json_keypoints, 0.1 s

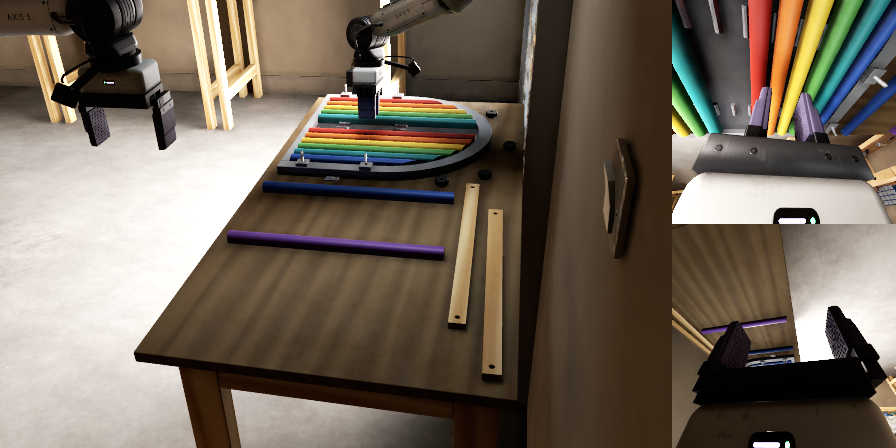R 442 74 297, 0 0 -100, 0 -100 0, 94. L -206 277 88, 13 0 -99, 99 0 13, 30. Base. Camera 1254 589 669, -83 -23 -50, -24 97 -6
{"right": {"points": [442.0, 74.2, 417.3, 442.0, 131.2, 297.3, 442.0, 17.2, 297.2]}, "left": {"points": [-221.3, 277.4, 207.5, -180.9, 277.5, 91.7, -230.7, 277.4, 85.2]}, "base": [0.0, 0.0, 0.000]}

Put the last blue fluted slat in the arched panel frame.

{"right": {"points": [442.6, 73.7, 417.8, 442.6, 130.7, 297.8, 442.6, 16.7, 297.8]}, "left": {"points": [-164.1, 268.1, 209.9, -127.3, 268.4, 93.0, -177.3, 268.3, 88.0]}, "base": [0.1, 0.0, 0.000]}
